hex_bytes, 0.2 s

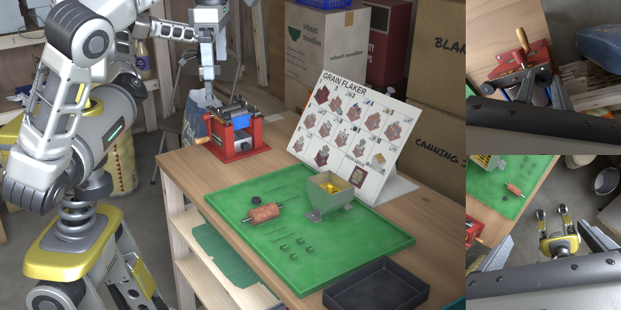R -50 311 968, 0 100 0, -18 0 -98, 110. L -111 631 1605, 1 100 0, 3 0 100, 28. Base. Camera 817, -2 48 88, 100 5 0

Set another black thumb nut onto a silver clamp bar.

800800800800800800000801801869800800800D66800800800
